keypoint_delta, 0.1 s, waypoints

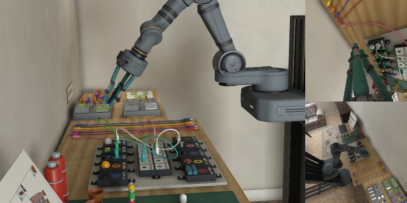R -175 345 1631, -56 83 1, 80 53 29, 23. Camera 515, -1 21 98, 100 3 0

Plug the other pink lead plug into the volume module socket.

R491519515489489505487493501
